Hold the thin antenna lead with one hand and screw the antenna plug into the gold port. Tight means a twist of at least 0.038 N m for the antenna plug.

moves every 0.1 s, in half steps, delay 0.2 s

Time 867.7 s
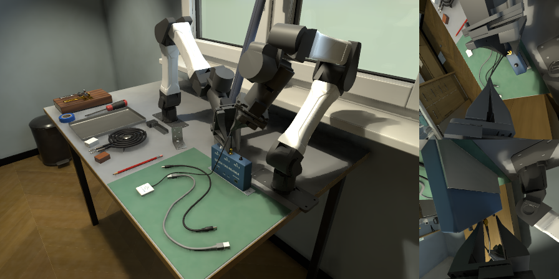C530 R513604411538535415591499541029 L510583403448585505584552486000

R521518557504356499500
R518520552508364497500
R511520550508374494500
R504518545509392493500
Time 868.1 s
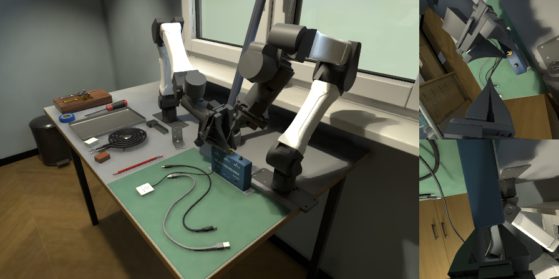C530 R513604412578535449554501584029 L510583403448585505584552486000

R501516534509414493500
R502510522507440492500
R501508512505462494500
R500508510505476496500
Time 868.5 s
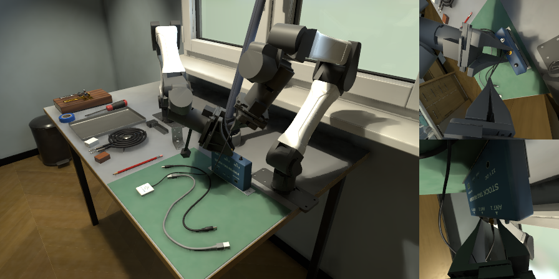C530 R513604411593535485515502599029 L510583403448585505584552486000

hold
hold
hold
hold
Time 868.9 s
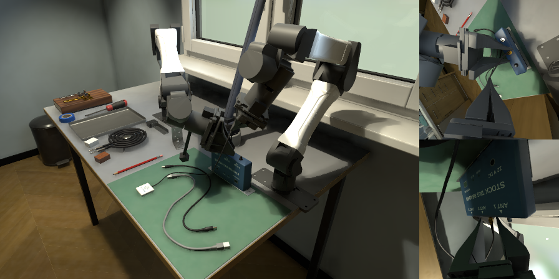C530 R514604412594534493506503600029 L510583403448585505584552486000

hold
hold
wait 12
R499486488499504496479
R500466480492512493500
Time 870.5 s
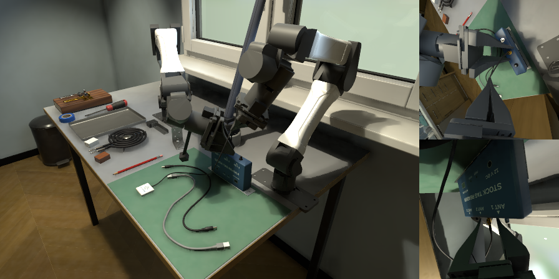C530 R514604413594534494505502600029 L510583403448585505584552486000

R501458466488530494500
R499454453484552495500
R494452446482578494500
R484450444485602491500
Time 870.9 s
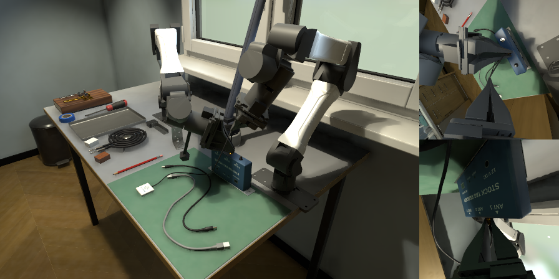C530 R514604413594533491510500600008 L510583403448585505584552486000

R475454446489622489500
R465460451492636486500
R458466459496642485500
R453476468497646487500
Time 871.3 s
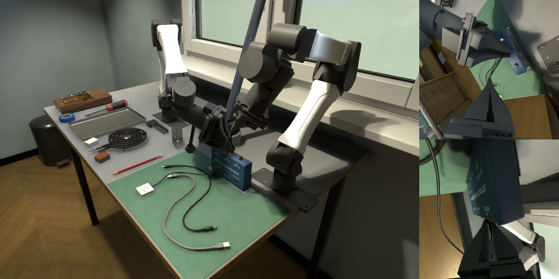C530 R514604412581534452550501586009 L510583403448585505584552486000

R452494477501644492500
R451512485504640499500
R457518493503626500500
R469516499503610500500
